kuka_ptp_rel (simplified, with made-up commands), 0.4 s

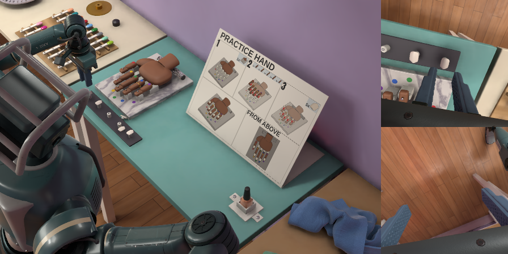R joints 117 28 68 110 65 90 38, 57 -589 950, 0 0 -100, 0 100 0, 110. L joints 108 110 -93 120 -89 106 -155, 254 497 867, -1 1 -100, -26 97 1, 25. Torso joints 249. Base. Camera 32 -912 2045, 27 65 -72, 91 -41 -3

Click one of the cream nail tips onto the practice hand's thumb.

L: PTP_REL {A1 -1.41, A2 0.88, A3 -2.11, A4 0.49, A5 -1.45, A6 -3.17, A7 -0.47}
